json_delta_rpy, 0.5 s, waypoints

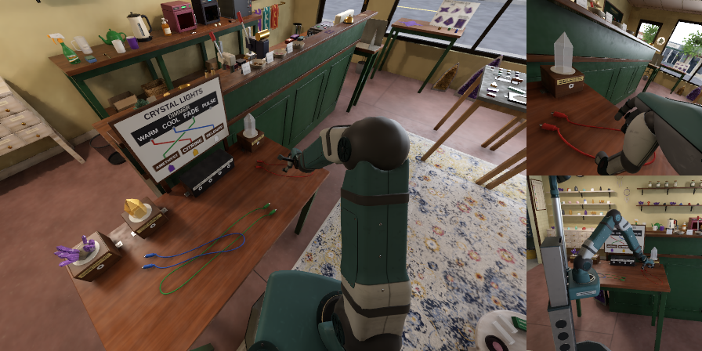R 622 236 915, 11 40 -91, 99 -12 7, 43, tips 15 7 118, 15 86 119, 6 44 74. Base. Camera 13 192 1577, 60 16 -78, 25 -97 0

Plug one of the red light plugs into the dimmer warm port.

{"arm": {"position": {"x": 15.8, "y": 105.6, "z": -53.9}, "rotation": {"roll": -0.5, "pitch": 2.5, "yaw": 7.8}, "thumb": {"thumb_x": -0.2, "thumb_y": -0.1, "thumb_z": 0.0}, "index": {"index_x": 0.0, "index_y": 0.5, "index_z": 0.0}, "middle": {"middle_x": 0.0, "middle_y": 0.0, "middle_z": -0.1}}, "base": {"forward": 0.0, "left": 0.0, "turn_left": 0.1}}
